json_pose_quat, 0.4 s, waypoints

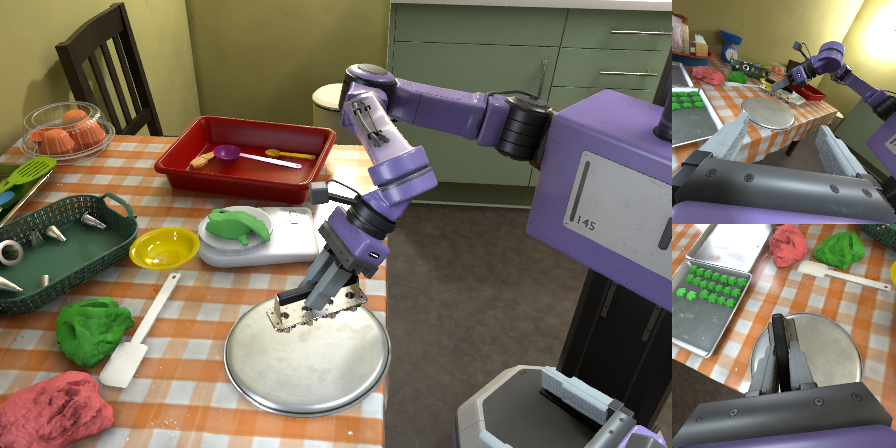R 587 -212 139, 62 -17 -77, -27 -96 0, 19. L 565 116 190, -2 -99 -13, -98 0 18, 94. Camera 969 287 712, -53 -62 -58, -76 64 1
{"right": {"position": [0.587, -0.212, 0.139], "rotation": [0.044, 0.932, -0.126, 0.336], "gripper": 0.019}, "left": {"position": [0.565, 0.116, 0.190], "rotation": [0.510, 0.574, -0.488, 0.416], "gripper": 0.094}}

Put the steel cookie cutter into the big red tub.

{"right": {"position": [0.518, -0.353, 0.152], "rotation": [0.071, 0.920, -0.196, 0.332], "gripper": 0.000}, "left": {"position": [0.565, 0.115, 0.190]}}
